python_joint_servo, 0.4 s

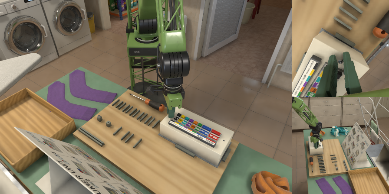R joints -9 38 104 0 37 -93, 831 120 93, 0 0 -100, -98 -20 0, 14. Torso joints 581. Base. Camera 1437 63 720, -75 -5 -66, -4 100 -3
arm.servo_j([-0.153, 0.672, 1.821, 0.006, 0.650, -1.624])
arm.gripper.move(0.014)
torso.move(0.581)
base.move(0.000, 0.000, 0.000)

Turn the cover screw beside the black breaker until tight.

arm.servo_j([-0.158, 0.675, 1.813, -0.008, 0.652, -2.262])
